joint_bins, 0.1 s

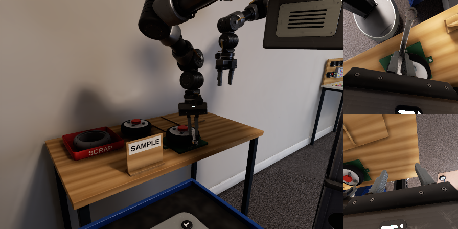R joints 95 44 -116 118 -68 -7 -3, 440 -300 1066, 0 0 -100, -26 -96 0, 70. L joints 77 -1 -124 89 -62 -3 -53, 392 68 918, -15 11 -98, 80 60 -5, 13. Torso joints 945. Base. Camera -46 770 1255, 59 -75 -30, -79 -62 1

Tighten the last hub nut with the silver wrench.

128 128 128 128 128 128 128 163 130 131 131 133 126 129 132 1 128 128 128 128
